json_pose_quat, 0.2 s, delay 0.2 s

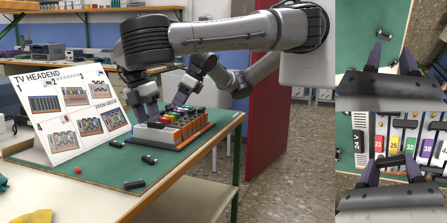R 449 33 151, 45 18 -87, 26 -96 -7, 54. L 439 266 146, -26 -6 -96, -96 10 25, 39. Base. Camera -74 1098 417, 46 -85 -25, -88 -47 -1
{"right": {"position": [0.449, 0.033, 0.151], "rotation": [0.066, -0.961, -0.118, -0.241], "gripper": 0.054}, "left": {"position": [0.439, 0.266, 0.146], "rotation": [0.118, 0.667, -0.733, -0.064], "gripper": 0.039}, "base": [0.000, 0.000, 0.000]}

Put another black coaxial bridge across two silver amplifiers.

{"right": {"position": [0.440, 0.024, 0.137], "rotation": [0.035, -0.990, -0.062, -0.123], "gripper": 0.044}, "left": {"position": [0.411, 0.350, 0.108], "rotation": [0.065, 0.565, -0.821, -0.035]}}
